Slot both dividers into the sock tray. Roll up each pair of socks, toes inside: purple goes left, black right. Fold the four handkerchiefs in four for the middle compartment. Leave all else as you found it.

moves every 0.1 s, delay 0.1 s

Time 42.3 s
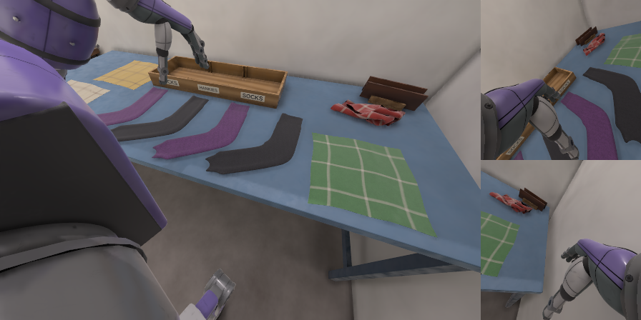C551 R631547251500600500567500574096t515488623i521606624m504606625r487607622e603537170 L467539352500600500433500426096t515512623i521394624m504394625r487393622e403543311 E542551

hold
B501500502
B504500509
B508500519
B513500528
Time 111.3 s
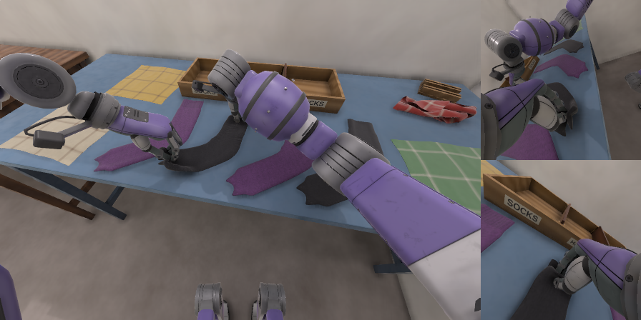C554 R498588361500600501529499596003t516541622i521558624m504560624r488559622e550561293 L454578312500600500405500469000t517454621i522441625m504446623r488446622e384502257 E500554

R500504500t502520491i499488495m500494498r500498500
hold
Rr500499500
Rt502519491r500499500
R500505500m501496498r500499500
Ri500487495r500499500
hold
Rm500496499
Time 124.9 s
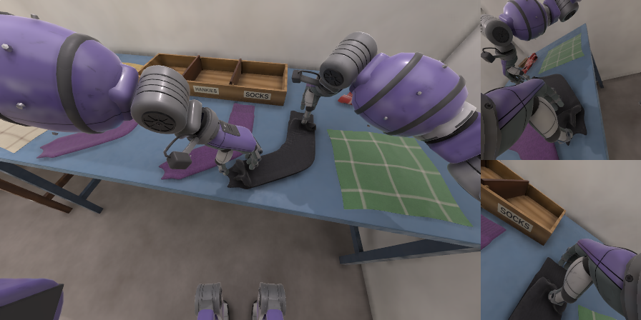C554 R552578357500600500524500597056t515511624i521582625m503583625r487583622e597546280 L499578305500600500405500469050t515486624i521421625m504421625r488421622e405508285 E500554

R500483500 L500483500
R500488500 L500489500
L500495501
hold
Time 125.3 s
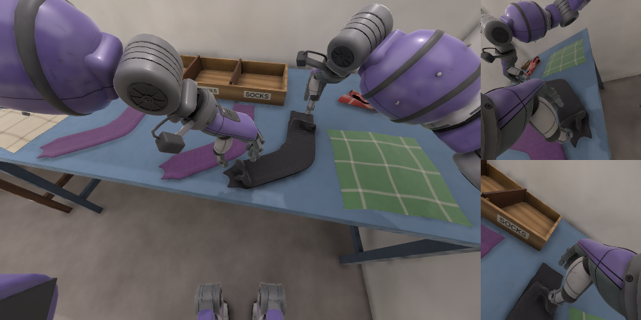C554 R552572357500600500524500597056t515511624i521582625m503583625r487583622e597544281 L499572305500600500405500469050t515486624i521421625m504421625r488421622e404505284 E500554

R500500500 L500500500
hold
L499499500
R498502497500502501500 L496496501
R496504493500505501500 L493491501
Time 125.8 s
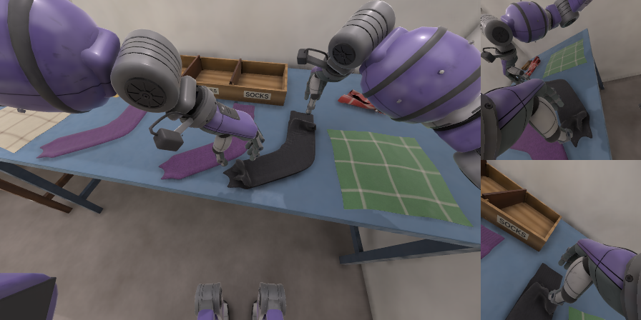C554 R552572357500600500525500597056t515511624i521582625m503583625r487583622e597544281 L498571305500600500405500469050t515486624i521421625m504421625r488421622e404504284 E500554

R494505489500507500500 L489486502
R493507487500509500500 L486482503e486500488
R493508487500510500500 L485481503
R493509488500510500500 L484482503
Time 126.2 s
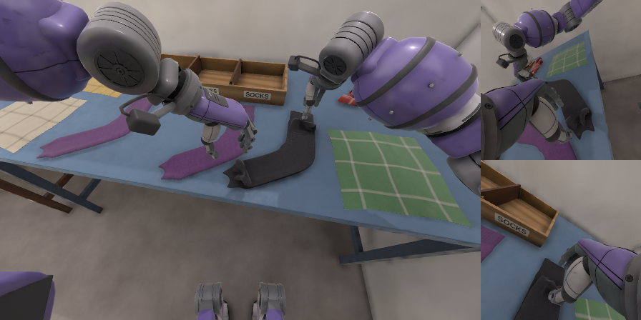C554 R549574352499600500536500593056t515511624i521582625m503583625r487583622e596546281 L493564306500600500405500469050t515486624i521421625m504421625r488421622e400504280 E500554

R495509490500507500500 L482483504
R497509492500504500500 L480486505
R498510495500502500500 L479488505
R498511497 L478490505
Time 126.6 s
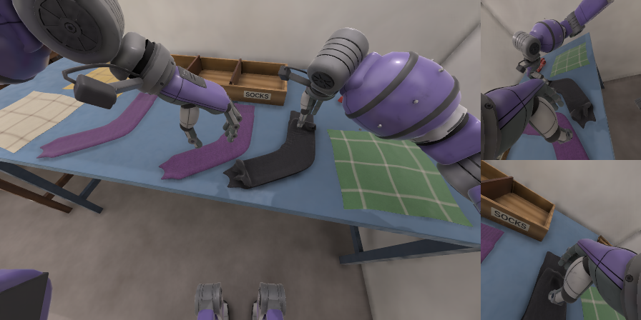C554 R547579348499600501545500589056t515511624i521582625m503583625r487583622e595549281 L484557308500600500405500469050t515486624i521421625m504421625r488421622e393504272 E500554

R499510499 L478492504
R499510500 L478492504
R500511499 L479492505
R500510499 L481493504
